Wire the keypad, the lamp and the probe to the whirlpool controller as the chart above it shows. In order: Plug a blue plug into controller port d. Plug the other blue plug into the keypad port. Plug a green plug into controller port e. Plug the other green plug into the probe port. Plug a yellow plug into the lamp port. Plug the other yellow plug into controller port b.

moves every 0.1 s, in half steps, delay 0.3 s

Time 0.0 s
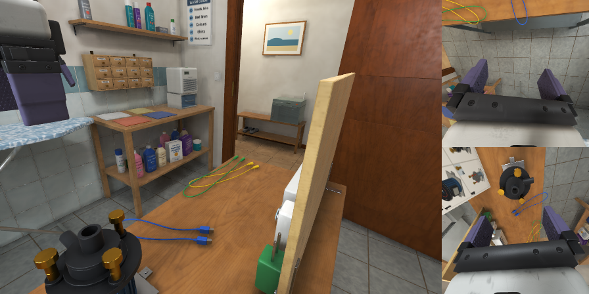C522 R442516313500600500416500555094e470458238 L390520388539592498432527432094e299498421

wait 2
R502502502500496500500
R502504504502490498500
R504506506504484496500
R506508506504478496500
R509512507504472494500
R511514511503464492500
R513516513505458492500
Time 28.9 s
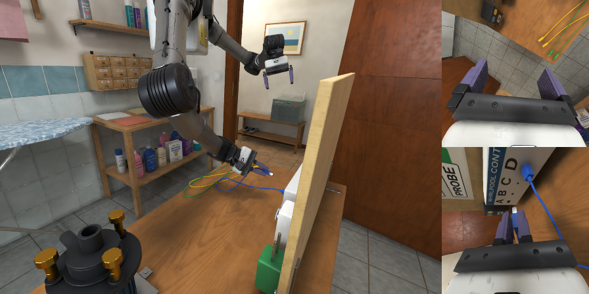C522 R543587415593536487462586466013e471514367 L563520486517592465408527527094e548498581

R569504577526494474500
R572504579526492474500
R574506579526492476500
R575510577521494483500
R575516567513496487500
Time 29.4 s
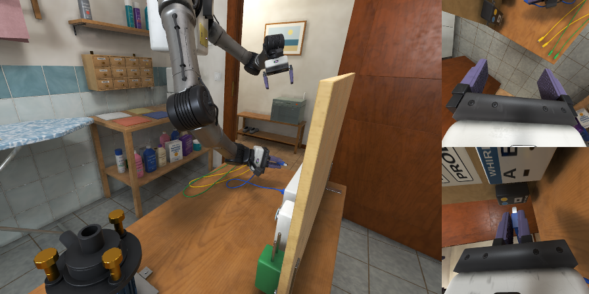C522 R562589436599514500486598487013e481527383 L563520486517592465408527527094e548498581

R569528537508498493500
R561538506
R547528487
R535510482
R517502487
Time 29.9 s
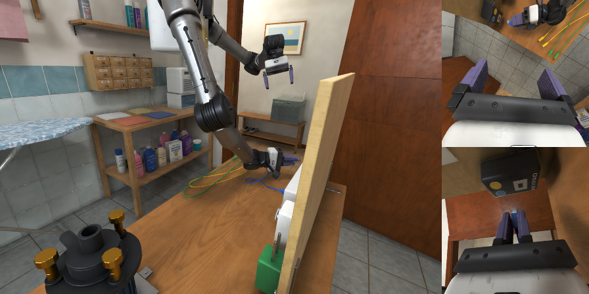C522 R581593451600500505500600501013e495534405 L563520486517592465408527527094e548498581

R506500494
hold
R500500500
hold
R502504498
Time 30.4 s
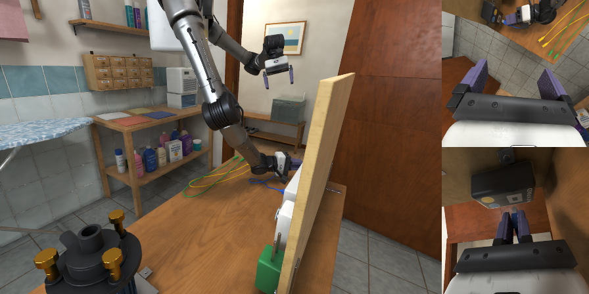C522 R587596448600501505499600501013e500534411 L563520486517592465408527527094e548498581

R506506496
R510504493
R510500493
R510500493
R510500495
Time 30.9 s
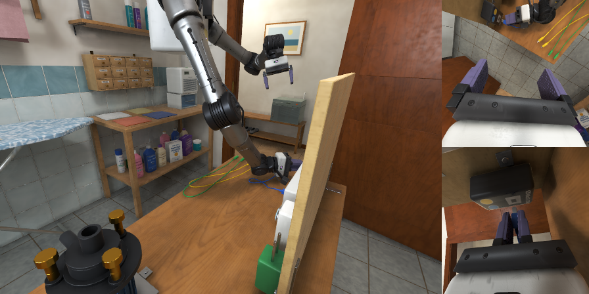C522 R588597447600501505499600501013e501534412 L563520486517592465408527527094e548498581

R510500495
R510500493
R510500493
R510498493
R510498493500500498500
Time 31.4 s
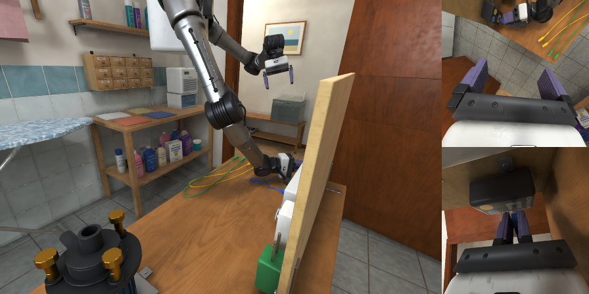C522 R591597446600501505499600501013e502533413 L563520486517592465408527527094e548498581

R511498491
R513496491
R517496489498502498500
R517496489
R519494487
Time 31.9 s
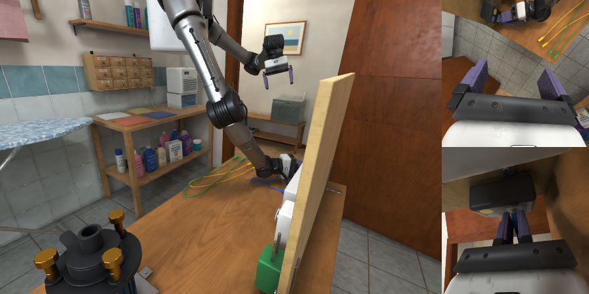C522 R592597445600500506500600501013e504533413 L563520486517592465407527527094e548498581

R523494484
R525492484
R523492484
hold
hold
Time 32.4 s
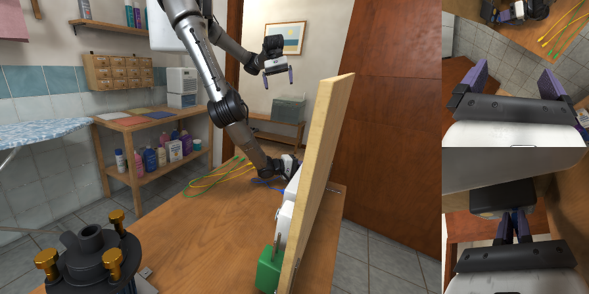C522 R594597444600499506501600500013e505532414 L563520486517592465407527527094e548498581

R513494491
R508496495500504500500
R500498500502502502500
R494500504
hold
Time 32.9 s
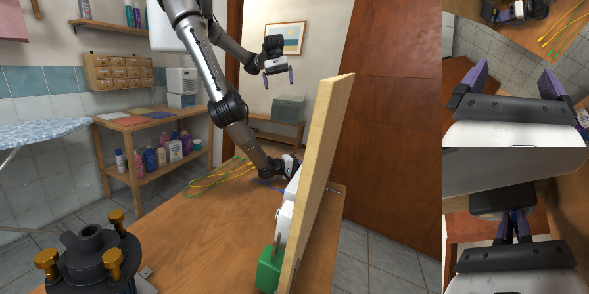C522 R594597444600500506500600500013e505532414 L563520486517592465407527527094e548498581

R494500504500500500500
hold
hold
R498500500500500500500
hold
